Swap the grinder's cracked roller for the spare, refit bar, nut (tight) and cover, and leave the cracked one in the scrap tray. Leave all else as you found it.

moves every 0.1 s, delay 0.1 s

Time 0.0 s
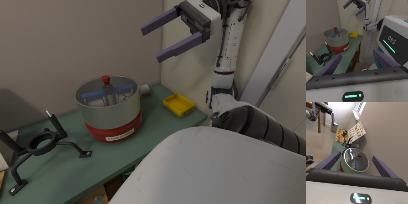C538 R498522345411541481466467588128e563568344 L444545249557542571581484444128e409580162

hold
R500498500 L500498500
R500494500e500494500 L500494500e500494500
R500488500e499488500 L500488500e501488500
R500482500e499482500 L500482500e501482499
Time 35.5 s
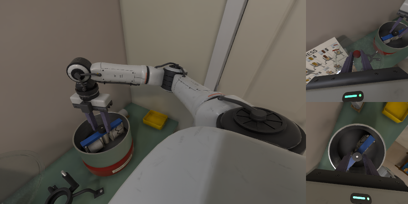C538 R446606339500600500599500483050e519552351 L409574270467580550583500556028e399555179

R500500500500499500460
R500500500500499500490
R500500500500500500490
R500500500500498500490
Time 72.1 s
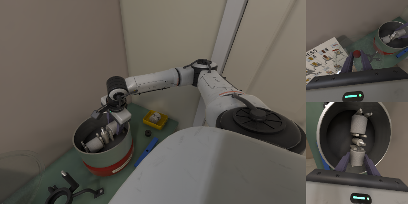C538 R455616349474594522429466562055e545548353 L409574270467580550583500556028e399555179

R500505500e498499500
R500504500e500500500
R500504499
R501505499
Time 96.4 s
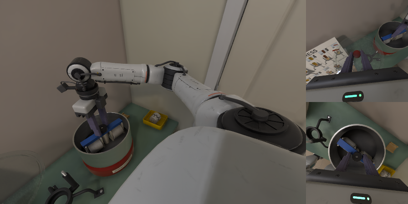C538 R446606339500600500508500600050e519550351 L409574270467580550583500556028e399555179

R500500500500445500500
R500500500500445500500
R500500500500445500500
R500500500500445500500
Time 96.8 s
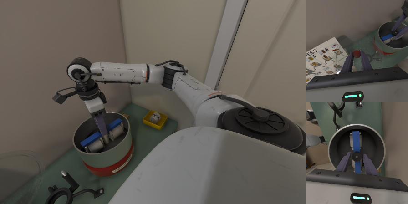C538 R446606339500600500432500573050e519550351 L409574270467580550583500556028e399555179

R500500500500444500500
R500500500500444500500
R500500500500445500500
R501500500500445500500
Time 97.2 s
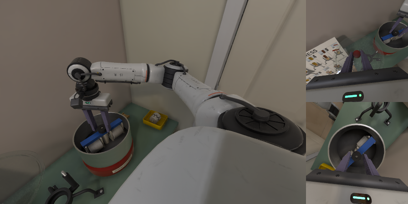C538 R446606339500600500400500498050e520549351 L409574270467580550583500556028e399555179

R501500500500445500500
R500500500500445500500
R500500500500445500500
R500500500500449500500
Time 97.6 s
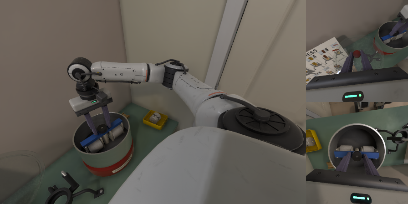C538 R446606339500600499434500425050e520549351 L409574270467580550583500556028e399555179

R500500500500456500500
R500499500500470500500e499496500
R500499500500487500500
R500500500
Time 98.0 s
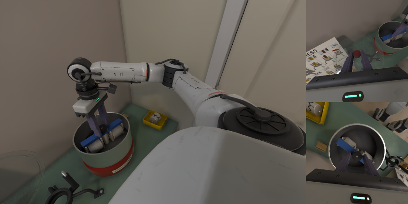C538 R446606338500600499483499401050e520549351 L409574270467580550583500556028e399556179

hold
hold
R500500500500500500460
R500500500500500500460
R500500500500500500460
